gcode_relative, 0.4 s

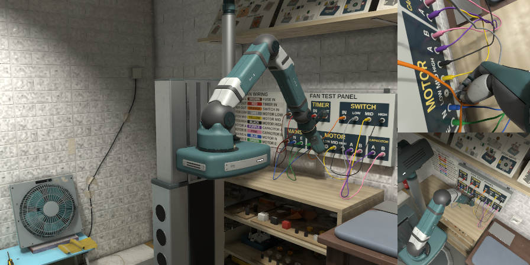R 66 651 161, -33 88 -33, 46 -16 -87, 1, tips 16 35 125, 17 56 126, 7 45 64. Base. Camera 922 -828 457, -75 65 -14, 65 76 -1

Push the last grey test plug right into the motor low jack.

G91 G1 X2.3 Y1.7 Z2.2 A-2.7 B-0.6 C0.4 S0.0
